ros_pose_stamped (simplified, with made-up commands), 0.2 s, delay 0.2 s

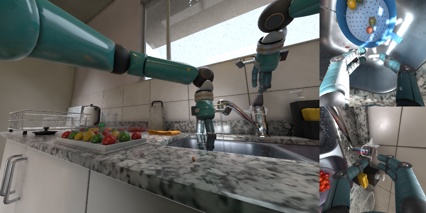R 717 -111 372, 82 0 -57, 57 -1 82, 21, tips 0 -20 145, 12 19 147, -12 19 147. L 544 82 151, -1 0 -100, -93 -36 1, 31, tips 0 24 146, 12 -23 147, -12 -24 147. Base. Head 29 -9. Camera 165 41 227, 86 48 15, 49 -87 0
right_pose: {position: {x: 0.7174, y: -0.1108, z: 0.3724}, orientation: {x: 0.629, y: 0.622, z: 0.331, w: 0.328}}
right_gripper: {position: 0.0215}
right_thumb: {thumb_x: 0.0000, thumb_y: -0.0199, thumb_z: 0.1452}
right_index: {index_x: 0.0115, index_y: 0.0186, index_z: 0.1467}
right_middle: {middle_x: -0.0115, middle_y: 0.0186, middle_z: 0.1467}
left_pose: {position: {x: 0.5440, y: 0.0823, z: 0.1509}, orientation: {x: 0.824, y: -0.566, z: -0.004, w: 0.002}}
left_gripper: {position: 0.0308}
left_thumb: {thumb_x: 0.0000, thumb_y: 0.0244, thumb_z: 0.1456}
left_index: {index_x: 0.0115, index_y: -0.0234, index_z: 0.1465}
left_middle: {middle_x: -0.0115, middle_y: -0.0236, middle_z: 0.1467}
base: {forward: 0.0000, left: 0.0000, turn_left: 0.000}
head: {pan: 0.507, tilt: -0.155}

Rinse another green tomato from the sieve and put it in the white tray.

right_pose: {position: {x: 0.7176, y: -0.1108, z: 0.3724}, orientation: {x: 0.629, y: 0.622, z: 0.331, w: 0.328}}
right_gripper: {position: 0.0218}
right_thumb: {thumb_x: 0.0000, thumb_y: -0.0196, thumb_z: 0.1452}
right_index: {index_x: 0.0115, index_y: 0.0183, index_z: 0.1463}
right_middle: {middle_x: -0.0115, middle_y: 0.0183, middle_z: 0.1463}
left_pose: {position: {x: 0.5706, y: 0.0336, z: 0.0922}, orientation: {x: 0.815, y: -0.580, z: 0.000, w: 0.000}}
left_gripper: {position: 0.0310}
left_thumb: {thumb_x: 0.0000, thumb_y: 0.0246, thumb_z: 0.1456}
left_index: {index_x: 0.0115, index_y: -0.0229, index_z: 0.1468}
left_middle: {middle_x: -0.0115, middle_y: -0.0240, middle_z: 0.1467}
